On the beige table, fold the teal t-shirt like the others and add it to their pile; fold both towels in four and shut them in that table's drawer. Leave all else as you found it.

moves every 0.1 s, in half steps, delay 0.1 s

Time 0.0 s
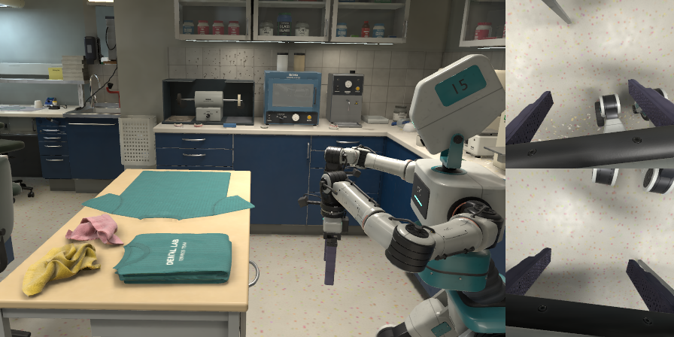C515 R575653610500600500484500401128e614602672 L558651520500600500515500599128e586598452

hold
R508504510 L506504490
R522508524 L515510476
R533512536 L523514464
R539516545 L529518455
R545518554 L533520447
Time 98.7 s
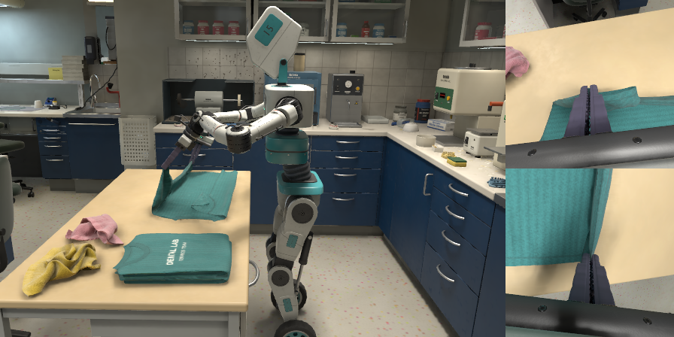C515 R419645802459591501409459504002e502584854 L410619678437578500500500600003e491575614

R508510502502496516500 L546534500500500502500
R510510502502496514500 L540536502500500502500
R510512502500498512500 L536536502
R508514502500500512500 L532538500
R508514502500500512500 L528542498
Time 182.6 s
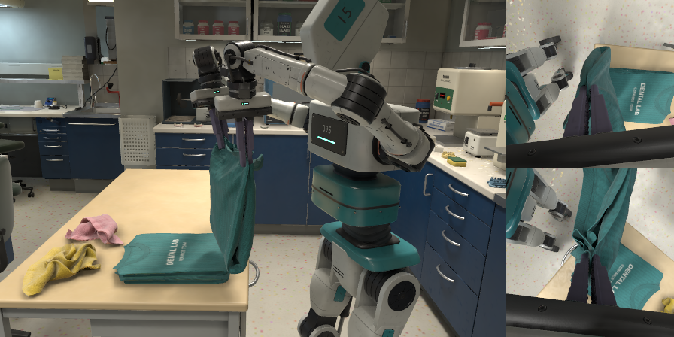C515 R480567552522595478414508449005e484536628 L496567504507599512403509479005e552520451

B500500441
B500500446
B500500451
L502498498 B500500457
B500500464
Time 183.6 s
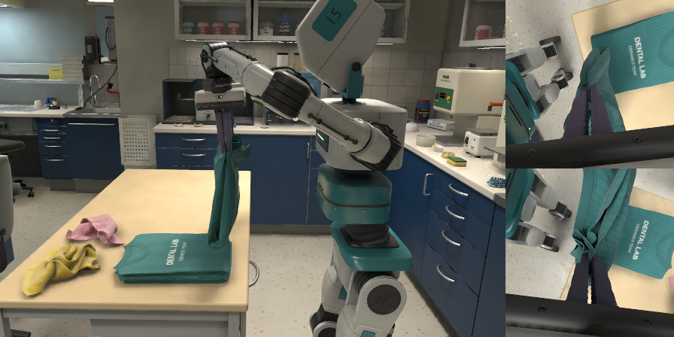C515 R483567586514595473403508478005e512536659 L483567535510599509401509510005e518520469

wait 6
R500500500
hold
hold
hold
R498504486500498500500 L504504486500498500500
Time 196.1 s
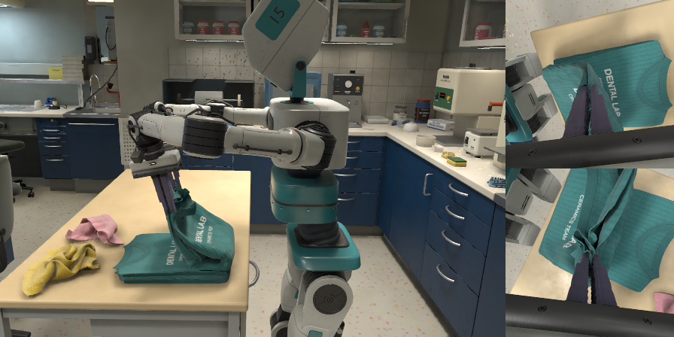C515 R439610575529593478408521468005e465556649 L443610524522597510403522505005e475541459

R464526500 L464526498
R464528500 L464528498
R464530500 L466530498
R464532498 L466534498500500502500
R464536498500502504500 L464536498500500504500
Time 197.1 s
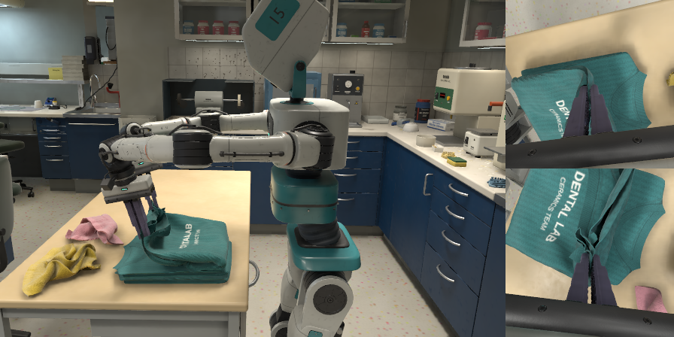C515 R420628574529593479408521467005e461563632 L424628523522597510402522504005e468551471

R480534500 L480536498
R480536500 L482536498
R482536500 L484536500
R484534500 L484534500
R486534500 L486534498
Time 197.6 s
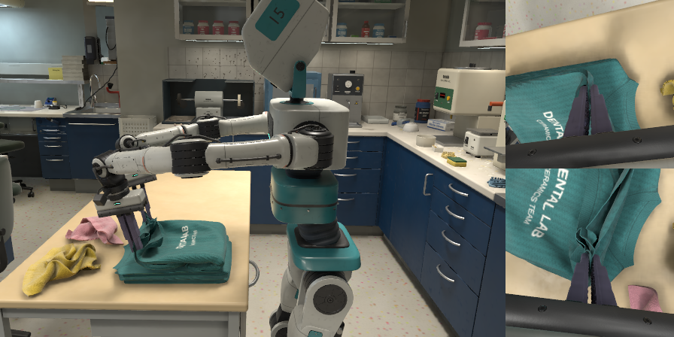C515 R415638574528594478407520468005e461567625 L419638523521597510402521504005e466557476

R488534500 L488534498
R490532500 L492532500
R494520500 L496518500
L498506500
hold
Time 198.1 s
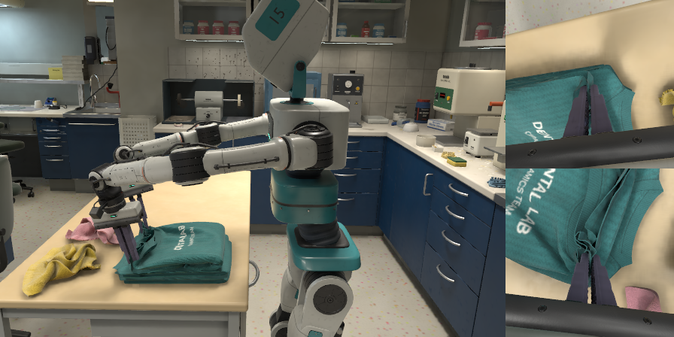C515 R412646574528594478408520468005e462570616 L416646522521597510402521504005e465562479

hold
hold
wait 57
R498504500498500502510 L498504500500500502510
R496508500498500506514 L496508500500500506515
R494508500498502506500 L496508500500498508500
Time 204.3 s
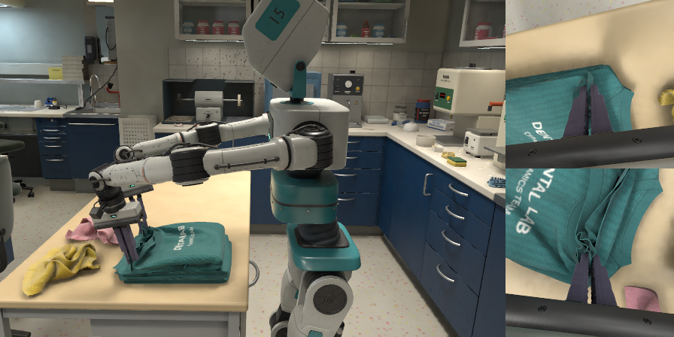C515 R412646574527594478407519468005e462571617 L416646522520597510402520504005e465562479

R494506500496502506513 L494506500500498508512
R492502498496502508500 L492502498500500508500
R490502500498502510507 L490500498500500510506
R490500500498502510500 L490500500502500510500
R490500500498504508506 L490500500502498510507
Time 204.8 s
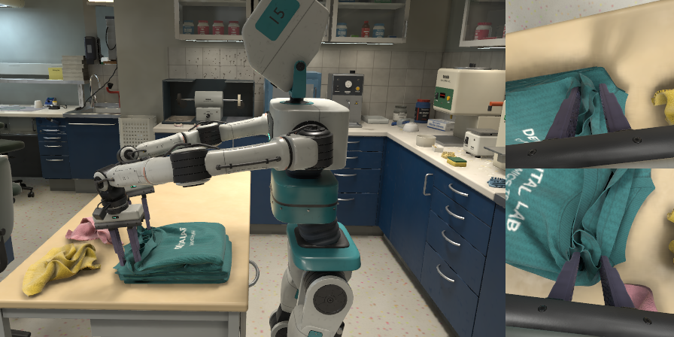C515 R410648574520595475406511469034e462571625 L414648522512599510401512503033e466561475

R486500500496504508500 L486500498500498510500e502488492
R486498498496502510500 L486500498500500510500
R486498498498502510500 L486498502500500512500
R484500498498504510500 L484498498500498512500
R482500500496504512500 L482498498500498512500
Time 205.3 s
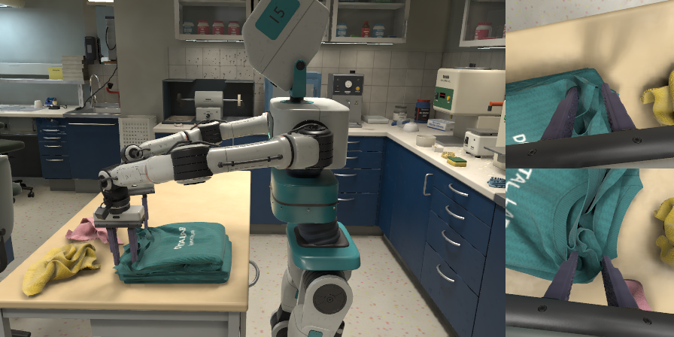C515 R406647574511596472404502471040e462571631 L411647522502599510400502502040e467559472

R482500502496504512500 L482500498500498510500
R482498500496504510500 L482498500502500510500
R480498498498504510500 L480498496502500512500
R480498498498502510500 L480498496500498512500
R482498500498502510500 L482498498500498512500
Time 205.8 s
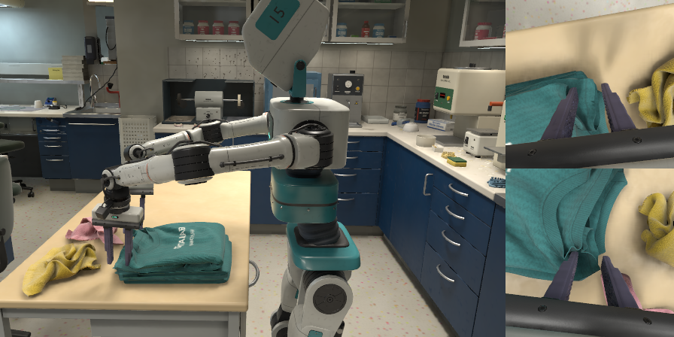C515 R401647573499595469404491475040e463571635 L405647521490599511401490501040e468558470

R480496502496504510500 L480494500500498510500
R478492502498504510500 L478492498500500510500
R476488502498502508500 L476490498500500510500
R476486500498502508500 L478486498500498508500
R482484500498502508500 L482482498500498508500
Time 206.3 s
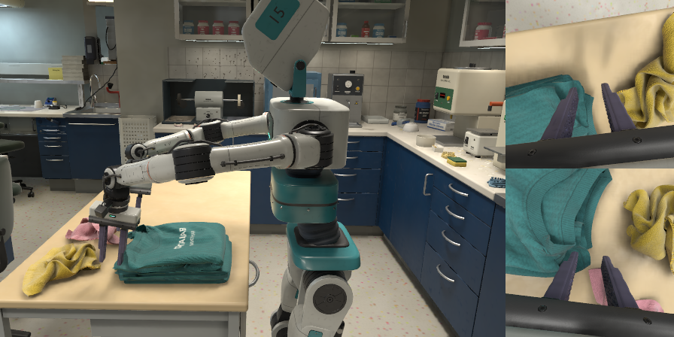C515 R395645574490594467404483478040e463571637 L400645521481598510402481500040e469558469

R488480500498502508503 L488480496500500508503
R494478502 L494478492
R500476504500500500505 L498476492500500500505
R502472508 L502472490
R504468510500500498507 L506468490500500498500e506476490
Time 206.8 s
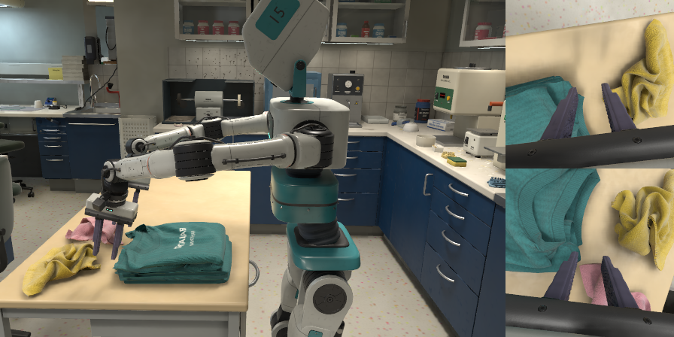C515 R392640574486593466405478479041e464569639 L397640519477597510403477499045e470555467

R508462514 L508464488
R508458516500498498500 L512460486500500498505
R512456518 L516456484500500496500
R514458516500500498500 L516458484
R510474512 L512474490
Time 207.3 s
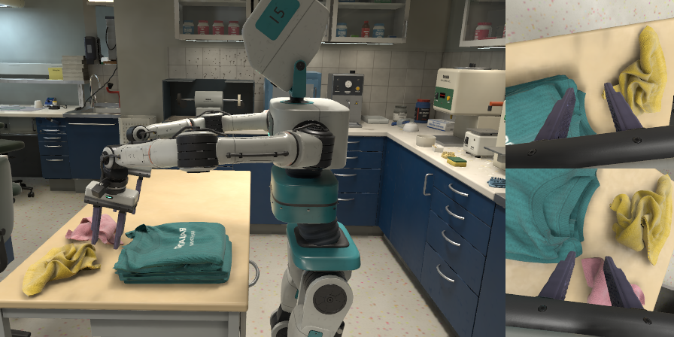C515 R394629578487593466405479479048e464564644 L400629516478597510402478499050e472549463

R502492504500500498503
hold
hold
hold
hold
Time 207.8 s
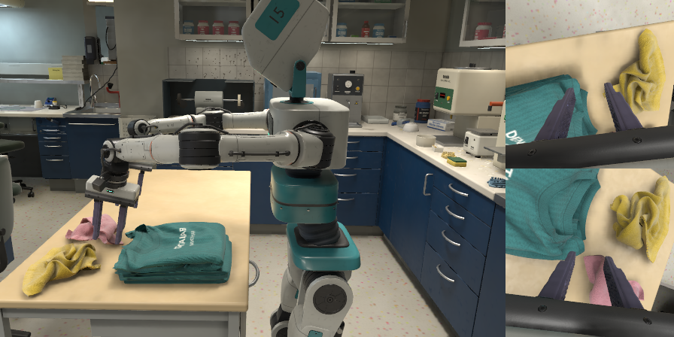C515 R396626579488593466404480479051e465562646 L401626514479597510402479499050e473548461

hold
hold
R522510496504498496500 L520510512502502494500
R544522493508498490500 L540520522502504488500
R550526493510498488500 L544526523502504486500
R546524493510498488500 L540526522502502486500
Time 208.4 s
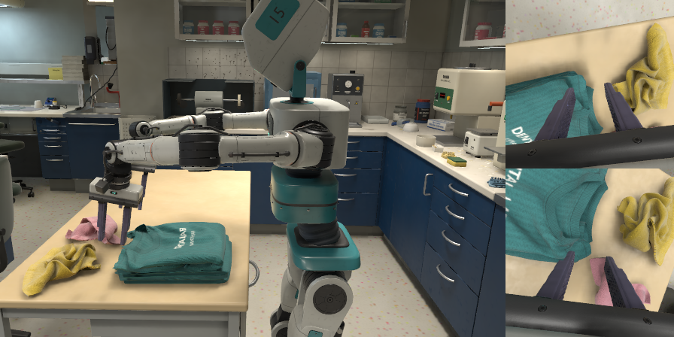C515 R400628578492595469404484477051e465563646 L405628517483598511401483501050e473549461

R540526493510498488500 L536526520502502486500
R534526492510498488500 L530526518502504486500e490506516
R524526494510498488500 L522526514502504486500e490506518
R518528496508498490500 L514526512502502486500e490518518
R512530498504498494500 L508530508e492520514
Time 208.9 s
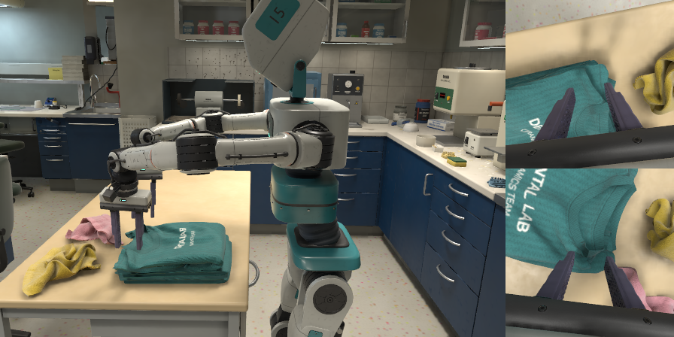C515 R410635577503598478403497475051e463564642 L414635522497599514400496503050e471551464

R506532496 L504532508
R502536496 L504536506
R502536494 L502536506
R502536494 L500536504
R502532494500500500497 L500532504
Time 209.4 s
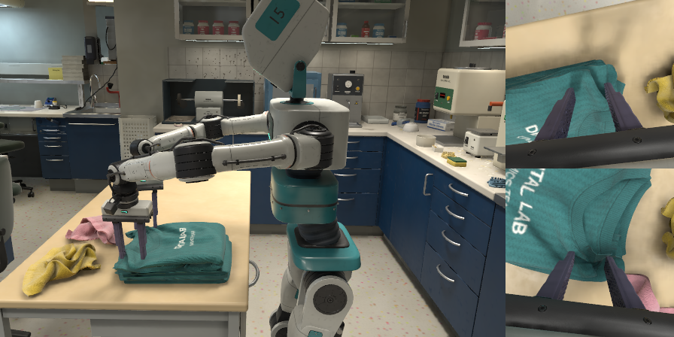C515 R412644575506598480403500474051e463568639 L416644524501599514400500504050e470557467

R500524496 L500524502
R500516498 L502516502
R500508500500500500509
R500502500 L500500500
R504488500 L504488500
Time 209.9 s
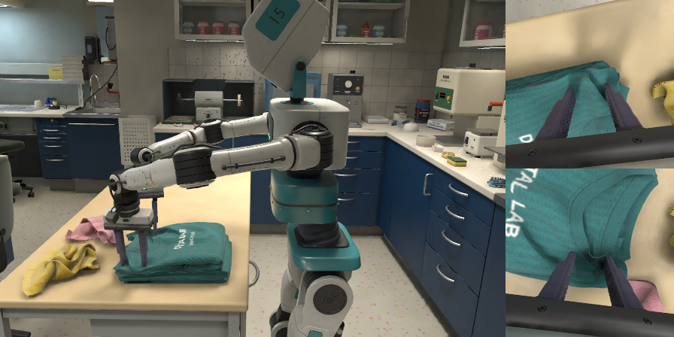C515 R413650575506598480403500474048e464571638 L416650525500599514400500504050e469560468

R508474500e498478510 L508474500
R514458500e500472518 L514458500
R522450500 L520450500
R526454500 L526454500
R530466500500500500507 L532466500500500498507
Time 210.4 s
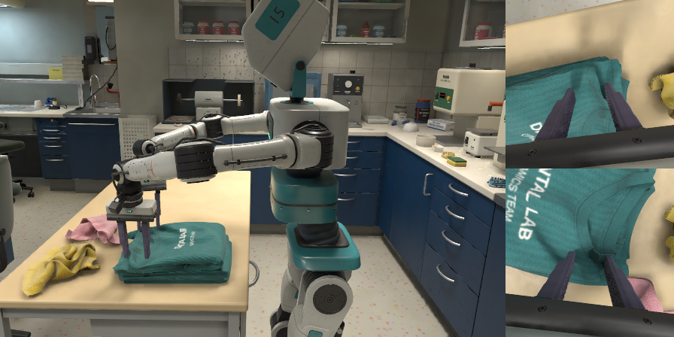C515 R416642575505598480403500474050e464566642 L419642525500599514400500504050e471555465

R542482501 L544484501
R558496501500500500507 L556498501500500500513e516484474
R572502501 L570502501
R578504501500500498506 L578504501500500498520
R568506503 L568506501500500498500
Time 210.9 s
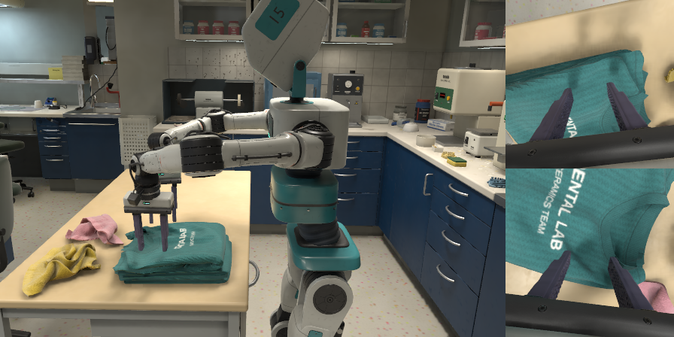C515 R429637575504598480403499474064e467564651 L433637525500599514400499503063e475551457

R550508503 L550506501
R528514500 L528512500
R512520498 L512520500
R504526500 L504528500
R502532500 L502532500
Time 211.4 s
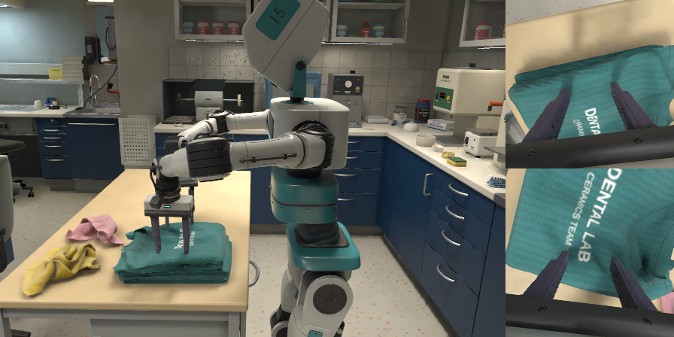C515 R441640575505598480403500474070e469565656 L444640525500599514400500503070e479552453

R502536500 L504536500
R502534500 L502534500e496512504
R502526500 L502526500e496506504
R502518500 L502518500
L500510500
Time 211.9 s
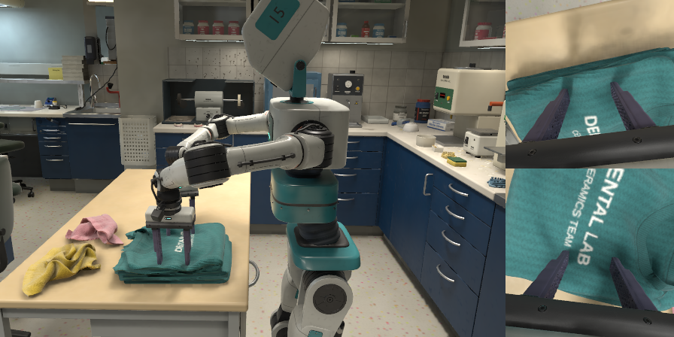C515 R442649575506598480403500474070e469569655 L445649525501599514400500503070e478555454

hold
R498492500 L498492500
R496478500 L498480500
R494462500 L494464500
R492452500 L492452500
